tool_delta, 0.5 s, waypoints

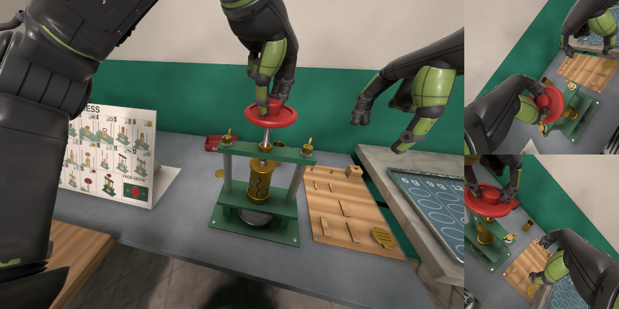R 231 125 224, -1 100 0, -4 0 100, 66, tips 15 6 124, 24 87 125, 6 87 125, -10 40 66, -22 39 60. L 63 102 267, 0 100 0, -62 -1 -79, 23, tips 16 -30 124, 24 -70 125, 6 -66 125, -10 -41 57, -22 -41 52. Base. Head 10 38. Camera 1206, 0 62 79, 100 0 0

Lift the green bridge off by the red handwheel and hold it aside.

R500500500500500500501t500500500i500500500m500500500r499500500l500500500 L500500492500500500485t501479493i499509498m500513496r499498499l500500499 B500500500 E499500
